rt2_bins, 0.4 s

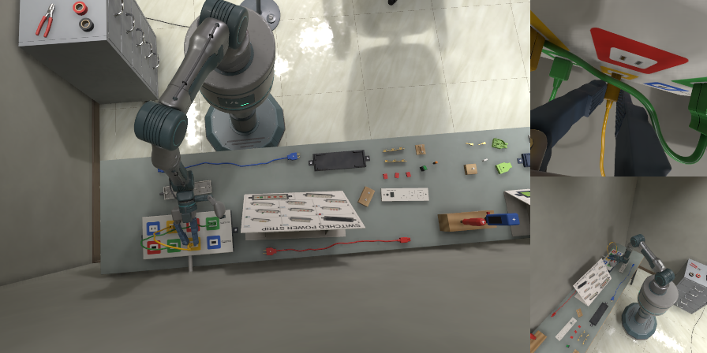R 704 -223 84, 92 1 -39, -1 100 2, 20. Base. Camera 652 56 1307, -14 2 -99, 11 99 1

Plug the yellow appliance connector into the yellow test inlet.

0 128 129 128 128 128 128 226 128 128 128
